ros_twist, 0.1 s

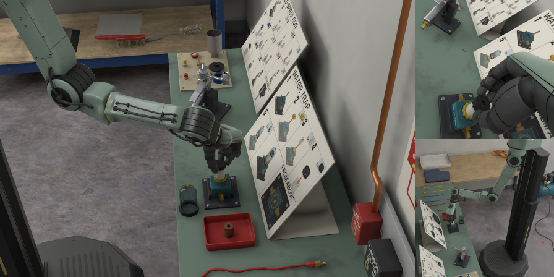R 537 -183 120, -1 0 -100, 74 68 -1, 25, tips 19 33 148, 31 78 149, 7 78 149, -14 50 68. Camera 261 -1350 1226, 16 75 -65, 97 -23 -3

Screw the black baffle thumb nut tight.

twist: {linear: {x: 0.000, y: 0.000, z: 0.000}, angular: {x: 0.02, y: -0.02, z: -1.39}}
gripper: {position: 0.011}
thumb: {thumb_x: 0.000, thumb_y: 0.000, thumb_z: 0.000}
index: {index_x: 0.000, index_y: 0.000, index_z: 0.000}
middle: {middle_x: 0.000, middle_y: 0.000, middle_z: 0.000}
ring: {ring_x: 0.000, ring_y: 0.009, ring_z: -0.003}
